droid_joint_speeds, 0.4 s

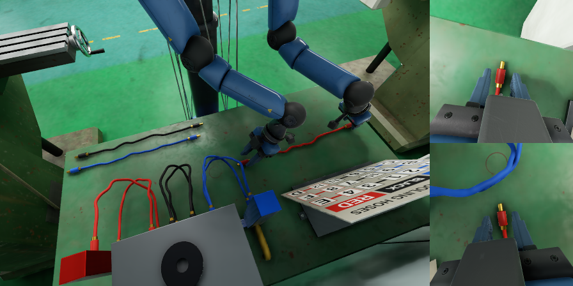R joints -42 29 53 -23 -100 128, 470 16 40, 3 -50 -87, -100 -6 0, 36. L joints 20 7 84 -29 -82 75, 449 460 39, -2 50 -87, 100 5 0, 36. Torso joints 806. Base. Camera 723 -162 667, -48 12 -87, 29 96 -4

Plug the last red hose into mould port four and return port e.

[0.01, 0.06, -0.25, 0.01, 0.18, 0.07, 0.61, -0.01, 0.02, -0.17, -0.01, 0.13, 0.08, 0.61, 0.000, 0.000, 0.000, 0.000]
